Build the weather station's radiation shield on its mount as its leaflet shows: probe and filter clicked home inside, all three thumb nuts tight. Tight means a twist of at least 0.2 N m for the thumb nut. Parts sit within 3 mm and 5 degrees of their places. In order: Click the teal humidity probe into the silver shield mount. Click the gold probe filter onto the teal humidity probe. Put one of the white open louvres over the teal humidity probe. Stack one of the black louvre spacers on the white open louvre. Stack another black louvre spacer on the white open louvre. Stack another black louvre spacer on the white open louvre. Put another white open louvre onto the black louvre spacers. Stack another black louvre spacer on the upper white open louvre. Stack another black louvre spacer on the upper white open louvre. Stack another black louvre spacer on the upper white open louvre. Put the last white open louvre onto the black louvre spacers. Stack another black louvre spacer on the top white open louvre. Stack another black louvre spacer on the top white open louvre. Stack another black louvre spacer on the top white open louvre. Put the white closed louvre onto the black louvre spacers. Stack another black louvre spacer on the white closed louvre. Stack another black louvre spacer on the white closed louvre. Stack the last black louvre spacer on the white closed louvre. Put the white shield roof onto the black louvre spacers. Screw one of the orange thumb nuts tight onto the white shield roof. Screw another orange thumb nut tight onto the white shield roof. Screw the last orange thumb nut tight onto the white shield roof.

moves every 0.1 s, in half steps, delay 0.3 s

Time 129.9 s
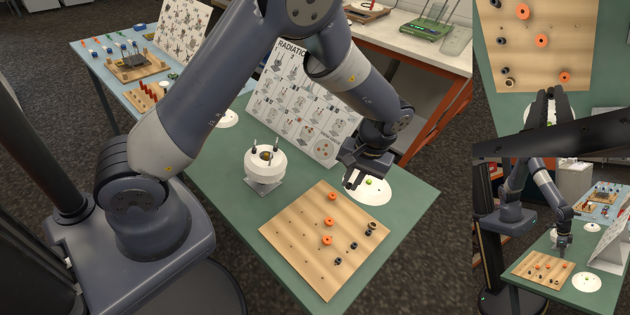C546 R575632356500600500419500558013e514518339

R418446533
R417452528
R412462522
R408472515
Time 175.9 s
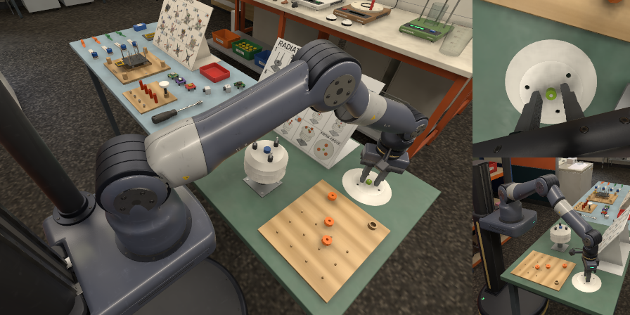C546 R606655375500600500406500534030e537555351

hold
hold
hold
hold
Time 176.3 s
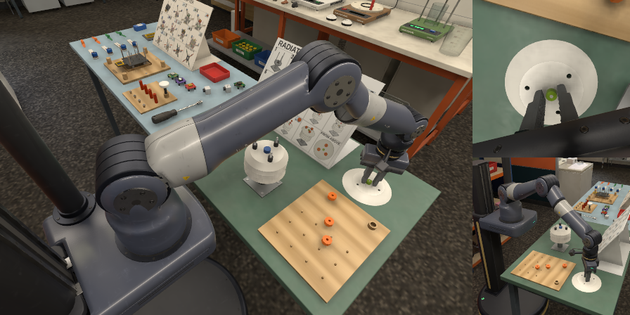C546 R606656375500600500406500534016e537555351

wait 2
R499482499
R497464500
R489440500500502500500
R476422501500504500500
R450422503500510500500
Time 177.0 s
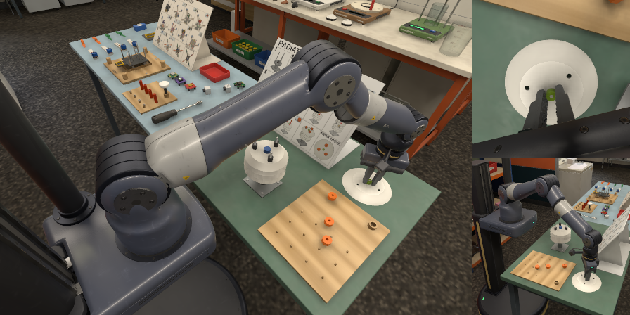C546 R606655375500600500406500534015e537554351

R426428503500516500500
R416432501500518500500
R416434501500516500500
R415434503499516501500
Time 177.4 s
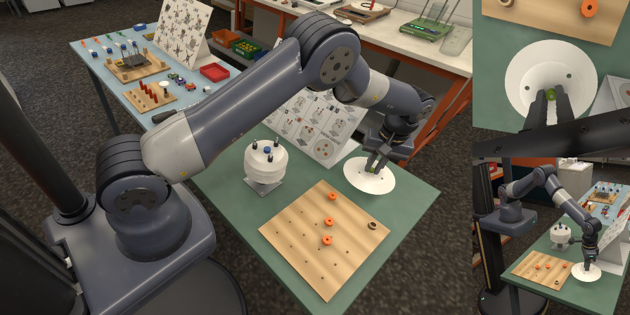C546 R601640376500600500407500537015e531541350

R415434503499518501500
R415438503501518501500
R414444501501518501500
R405452501499518501500
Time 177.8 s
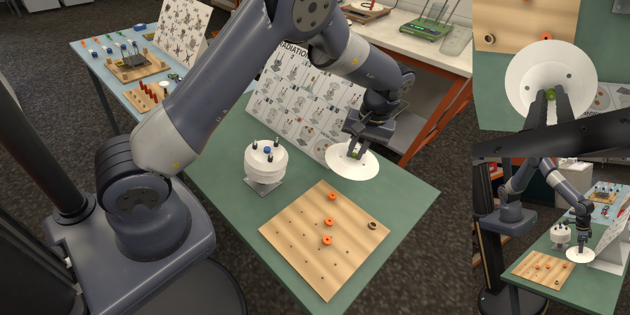C546 R582626377501600500413501549015e516523349

R402466501499518501500
R398478502500518500500
R395488502501518501500
R397494501501516501500
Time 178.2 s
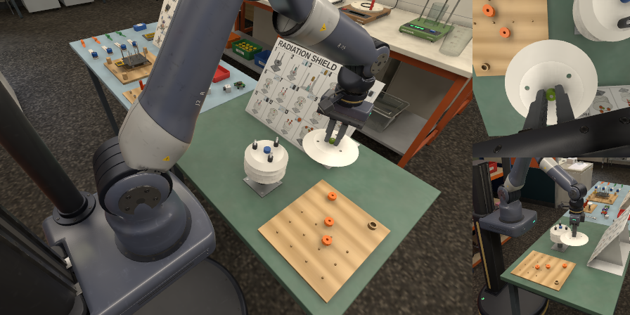C546 R563614377500600500420500560015e500510345

R400498501499516501500
R408502501499516501500
R424506500501514501500
R450514500501508501500
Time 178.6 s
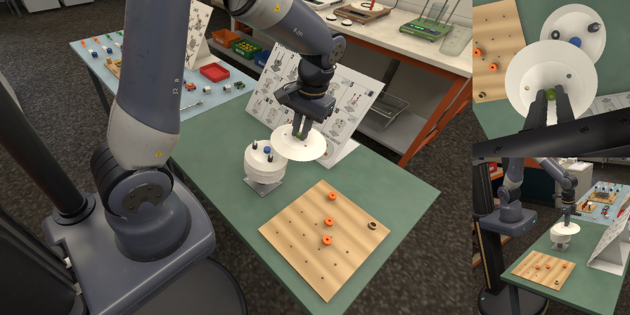C546 R541611378500600500429500570015e485502341

R480518499
R494512500
R499504499
hold
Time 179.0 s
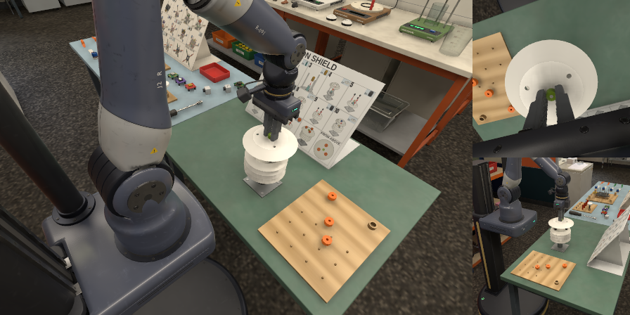C546 R524613379500600500436500577015e476499338

hold
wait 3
R501500499
hold
hold
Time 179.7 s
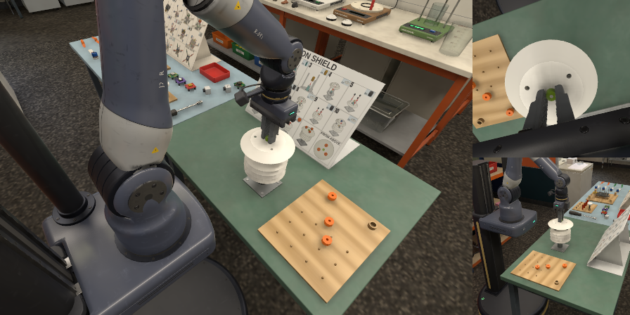C546 R523615379500600500436500577015e476499339

hold
R500504500
R500512500
R500518500
R500518497
R500518497
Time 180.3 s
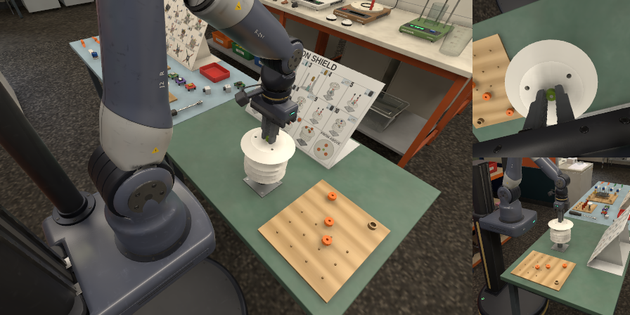C546 R524615379500600500436500577015e477499340

R499516499
R500510500
hold
hold
